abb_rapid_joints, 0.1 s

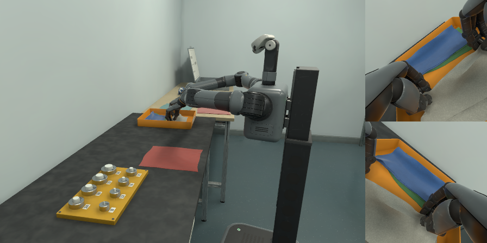R joints 75 75 -84 84 99 -36 6, 700 -346 33, 1 7 -100, 95 31 4, 0, tips 17 44 122, 25 59 124, 6 59 124, -13 55 121. L joints 92 7 -89 67 55 -72 100, 641 -188 33, 5 -7 -100, -98 -17 -4, 0, tips 17 -43 122, 24 -57 124, 6 -56 124, -13 -52 121. Torso joints 567. Base. Camera -72 1352 523, 37 -89 -28, -92 -39 2
T_ROB_R: MoveAbsJ [74.8,75.4,-83.5,83.8,98.9,-36.4,5.5], vmax, fine, tool0;
T_ROB_R: g_MoveTo 0.0;
T_ROB_R: Set_thumb [17.1,43.8,121.5];
T_ROB_R: Set_index [24.6,58.6,124.2];
T_ROB_R: Set_middle [5.6,59.4,123.9];
T_ROB_R: Set_ring [-13.3,55.1,121.1];
T_ROB_L: MoveAbsJ [92.4,7.3,-89.1,66.7,55.0,-72.0,99.7], vmax, fine, tool0;
T_ROB_L: g_MoveTo 0.0;
T_ROB_L: Set_thumb [17.0,-43.4,121.5];
T_ROB_L: Set_index [24.4,-56.6,124.2];
T_ROB_L: Set_middle [5.6,-56.3,124.0];
T_ROB_L: Set_ring [-13.0,-52.2,121.2];
Set_torso [567.3];
Set_base [0.0,0.0,0.0];

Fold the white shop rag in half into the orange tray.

T_ROB_R: Set_thumb [18.1,50.8,118.6];
T_ROB_R: Set_index [23.6,51.6,122.2];
T_ROB_R: Set_middle [5.6,56.4,122.9];
T_ROB_R: Set_ring [-13.3,56.1,121.1];
T_ROB_L: g_MoveTo 1.8;
T_ROB_L: Set_thumb [17.0,-34.4,123.5];
T_ROB_L: Set_index [24.4,-58.6,125.2];
T_ROB_L: Set_middle [5.6,-59.3,125.0];
T_ROB_L: Set_ring [-14.0,-60.2,121.2];
